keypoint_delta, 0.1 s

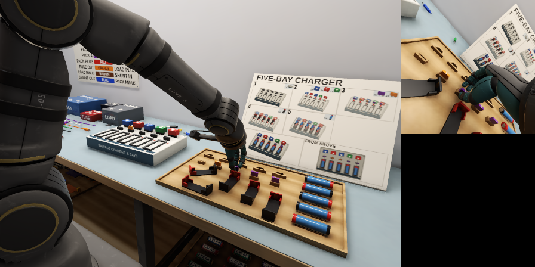R 104 280 554, 7 99 12, 52 -14 84, 13, tips 13 26 104, 18 53 106, 3 52 105. Base. Camera 1130, 1 32 95, 100 -3 0

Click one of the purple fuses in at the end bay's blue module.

R500500500505499509495501491t500505500i500494500m500495500 B500500500
